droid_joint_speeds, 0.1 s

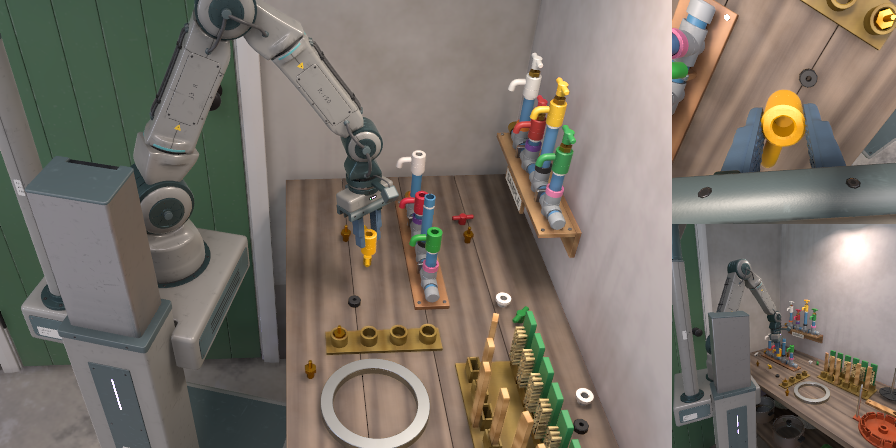R joints 48 20 -20 127 -1 30 63, 202 -378 930, -9 -11 -99, -78 63 0, 30. Torso joints 523. Base. Camera -893 -564 1898, 75 17 -64, 23 -97 1

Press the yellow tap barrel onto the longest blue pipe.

[0.18, -0.07, 0.35, -0.32, -0.06, 0.25, -1.02, 0.82, 0.000, 0.000, 0.000, 0.00]
